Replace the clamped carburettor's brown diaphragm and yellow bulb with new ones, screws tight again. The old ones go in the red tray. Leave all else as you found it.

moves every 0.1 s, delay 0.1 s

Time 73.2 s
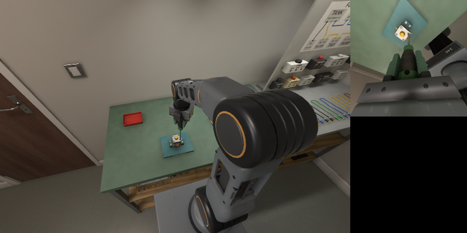C547 R506622354500600501594500466032e527537281 E485547

R501503500499440500500
R501503500500439500500
R501503500500439500500
R501503500500439500500
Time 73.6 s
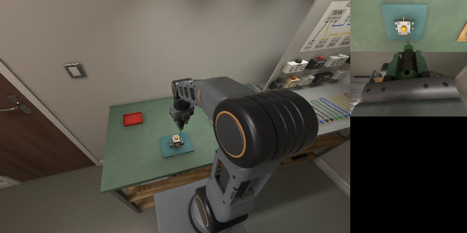C547 R506622354500600501586500551032e527537281 E485547

R501503500499439500500
R500503501499440500500
R500503501500440500500
R500503500500439500500
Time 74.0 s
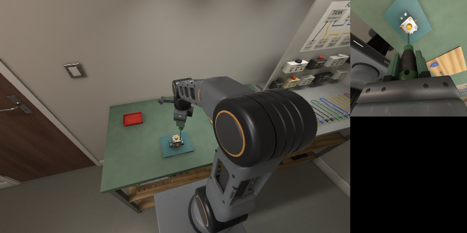C547 R506622355500600500515500599032e527537281 E485547

R500503500500439500500
R500502500500443500500
R500500500500464500500
R500497500500491500500
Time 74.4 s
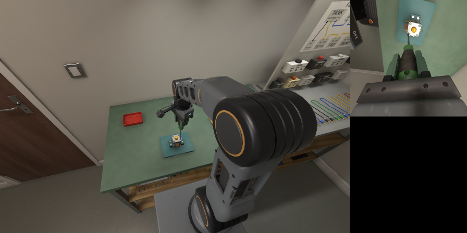C547 R506622355500600500437500578032e527537281 E485547

R500497500500522500500
R500498499500546499500
R500500499500557499500
R500500499500559500500
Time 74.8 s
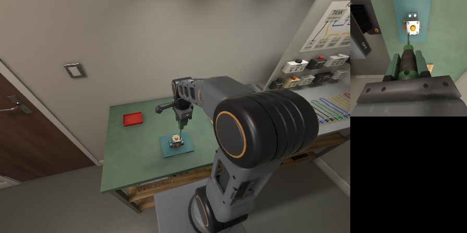C547 R506621355500600500474500597032e527537280 E485547

R500500499500559500500
R500500499500559500500
R500500500500559500500
R500499500500560500500
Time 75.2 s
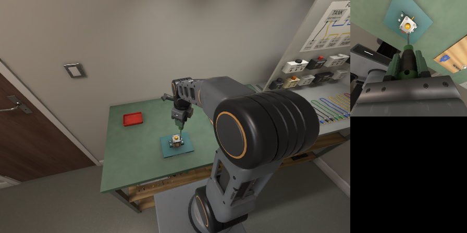C547 R506622354500600500558500581032e527537280 E485547

R499499500500560500500
R499500499500559500500
R499500499500559500500
R499500500500559500500
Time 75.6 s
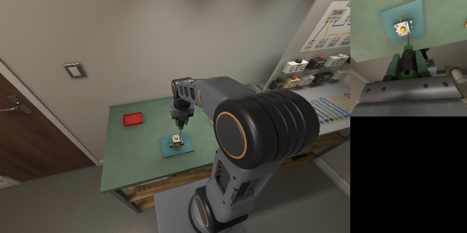C547 R506621354500600500600500506032e527537280 E485547

R499500501500559500500
R499500501500560500500
R500500501500560499500
R500500500500559499500
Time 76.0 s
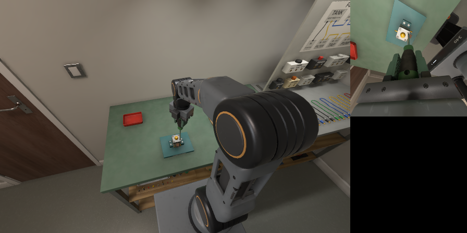C547 R506621354500600500568500426032e527537280 E485547

R500499500500559500500
R500499501501560500500
R500500501500560500500
R500500501500559500500
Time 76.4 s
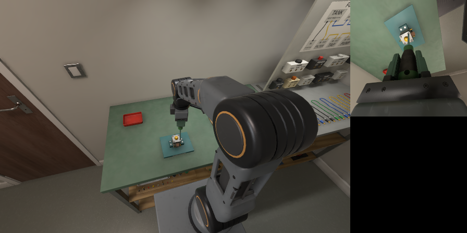C547 R506621355500600500485500401032e527537280 E485547

R500500501500559499500
R501500501500555499500
R500502500500535500500
R500504500500513500500
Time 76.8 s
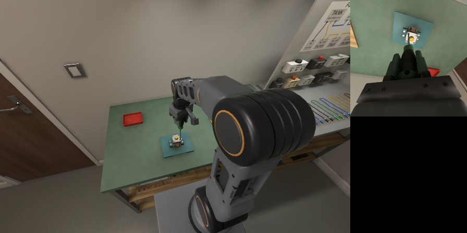C547 R506622355500600500418500443032e527537281 E485547

R500504499
hold
hold
R500504499500475500500
R500503499500450500500
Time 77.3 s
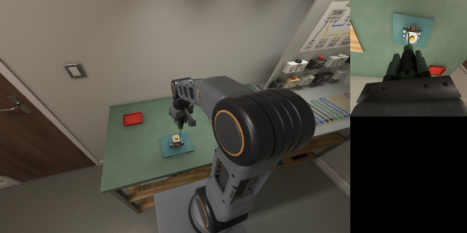C547 R506622355500600500415500447032e527537281 E485547

R500502499499441500500
R500502499499440500500
R500502499499439500500
R500502499499439500500
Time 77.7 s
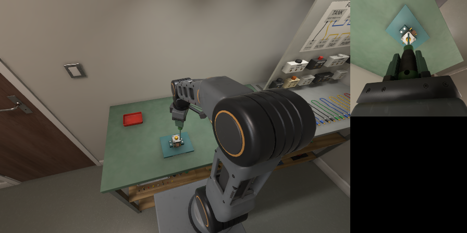C547 R506622355500600500478500402032e527537281 E485547

R501502499499440500500
R501502499499440500500
R501502499500440500500
R501502499500439500500
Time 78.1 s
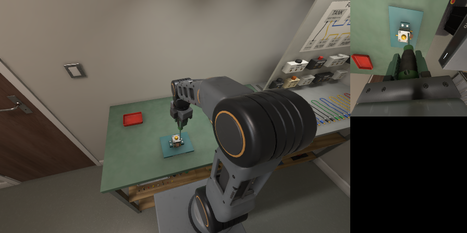C547 R506622354500600500562500421032e527537281 E485547

R501502499499439500500
R501502500499440500500
R501502500499440500500
R501502500499439500500
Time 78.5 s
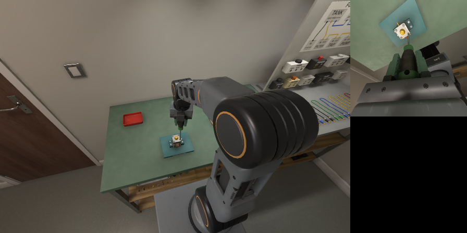C547 R506622354500600500600500498032e527537280 E485547

R501502500500439500500
R501502500500439500500
R501502500500440500500
R501502501499440500500
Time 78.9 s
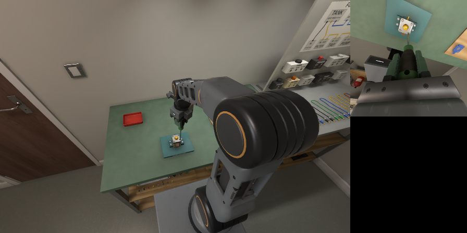C547 R506622354500600501564500577032e527537280 E485547

R500502501499439500500
R500503500500439500500
R500503500500439500500
R500502500500444500500
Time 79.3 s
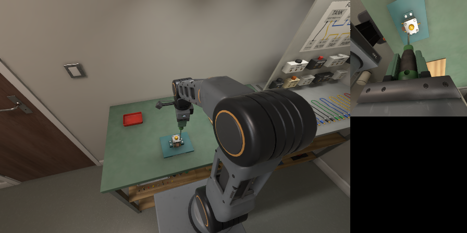C547 R507622355500600500481500598032e527537281 E485547

R500500500500464500500
R500497500500490500500
R500497499500522499500
R500498499500547499500
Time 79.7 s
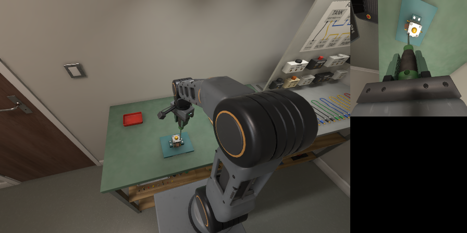C547 R507622355500600500435500576032e527537280 E485547

R500500499500557500500
R501500500500559500500
R500500500500559500500
R500499499500559500500
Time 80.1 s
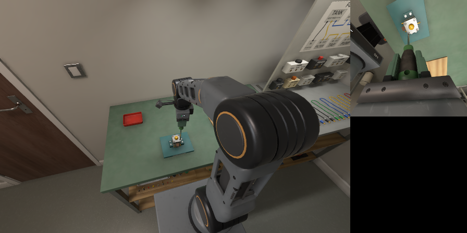C547 R507621354500600500507500600032e527537280 E485547

R499499499500559500500
R500500499500560500500
R499500500500560500500
R499500500500559500500
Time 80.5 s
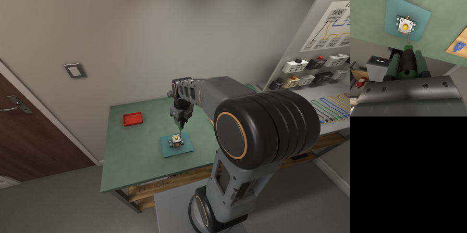C547 R506621354500600500582500558032e527537280 E485547

R499500500500559500500
R499500500500559500500
R499500500500559500500
R499500500500560500500
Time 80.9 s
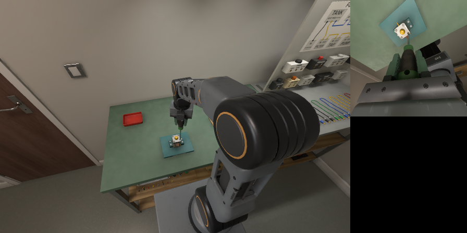C547 R506621354500600500596500473032e527537280 E485547

R500500500500560500500
R500499501500559499500
R500499501500559499500
R500500501500560500500
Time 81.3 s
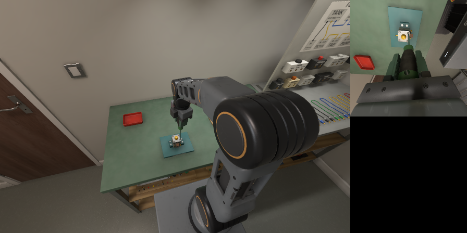C547 R506621354500600500540500408032e527537280 E485547

R500500501500560500500
R500500501500559500500
R500500501501559499500
R501500500501556499500
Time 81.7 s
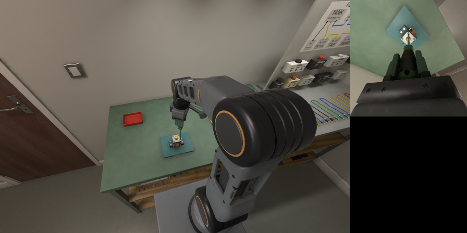C547 R506621355500600500454500411032e527537281 E485547

R500502500500535500500
R500504500
R500504500500502500500
hold
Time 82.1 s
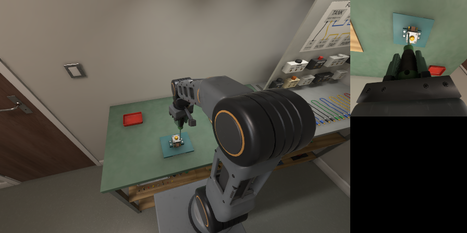C547 R506622355500600500415500447032e527537281 E485547

hold
hold
R500503499499475500500
R500503499499450500500
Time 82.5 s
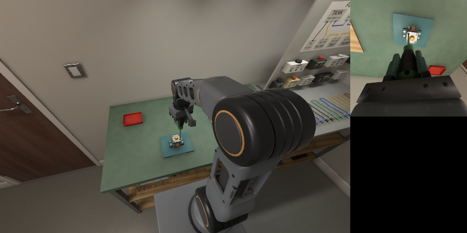C547 R506622355500600500417500444032e527537281 E485547

R500503499499440500500
R500503499499440500500
R500503498500440500500
R500503498500439500500
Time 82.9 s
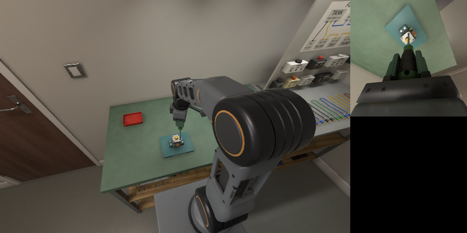C547 R506622355500600500489500401032e527537281 E485547

R501503499499439500500
R501503499499439500500
R501503499499440500500
R501503499499440500500
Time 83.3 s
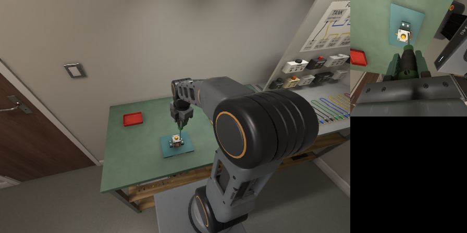C547 R506622354500600501570501429032e527537280 E485547

R501503499499439500500
R501503499499439500500
R501503499499440500500
R501503500499440500500
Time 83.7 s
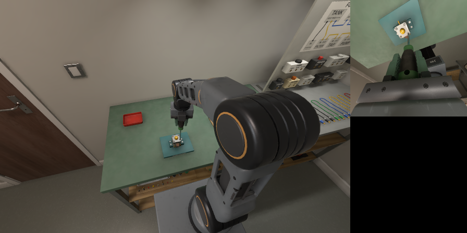C547 R506622354500600501600500509032e527537280 E485547

R501503500499439500500
R501503500499439500500
R500503500499439499500
R500503500499439499500
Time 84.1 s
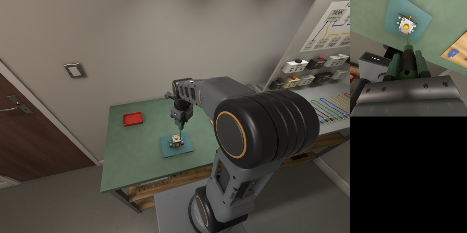C547 R507622354499600500555500583032e527537280 E485547

R500503500499439500500
R501503500499440500500
R500503500499440500500
R500502500500443500500
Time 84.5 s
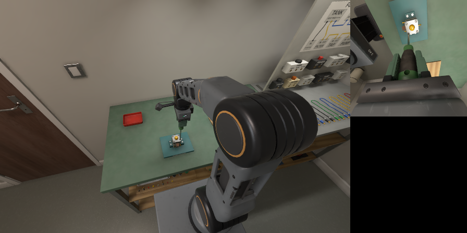C547 R506622355500600500471500596032e527537281 E485547

R500500500500464500500
R500498500499490500500
R500497500499522500500
R501498499500546500500
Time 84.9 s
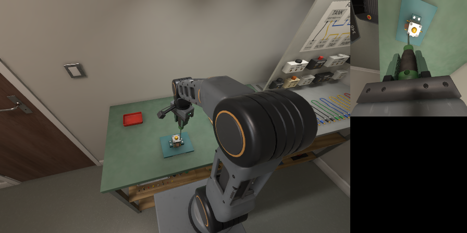C548 R506621355500600500438500579032e527537281 E485547

R501499499500557499500
R500500499500559499500
R499500499500559500500
R500500499500559500500
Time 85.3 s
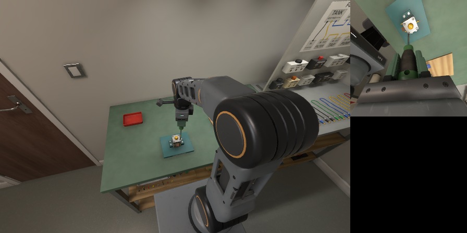C548 R507621354500600500518500598032e527537280 E485547

R500500499500560500500
R499500499500560499500
R499499499500559499500
R499499500500559500500
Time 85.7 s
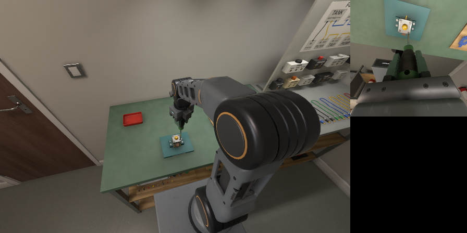C547 R506621354500600500588500548032e527537280 E485547

R499500500500559500500
R499500500500560500500
R499500500500560500500
R500500501500559500500
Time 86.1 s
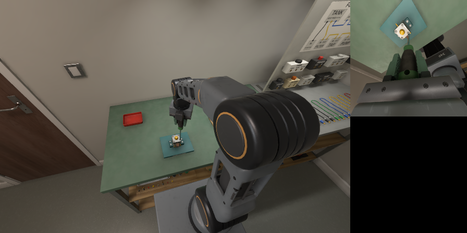C547 R506621354500600500593500462032e527537280 E485547

R500500501500559500500
R500500501500560499500
R500500500500560499500
R499500501501559500500
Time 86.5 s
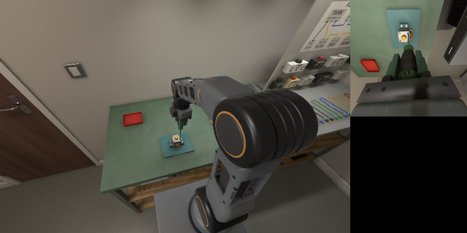C547 R506621354500600499529499404032e527537280 E485547

R500500501501559500500
R500499501500559500500
R501499501500559500500
R501500501500556499500
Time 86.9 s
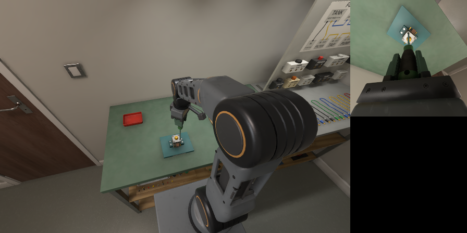C547 R506621355500600500445500417032e527537280 E485547

R500503500500535499500
R500505500500512500500
R500504499500502500500
hold
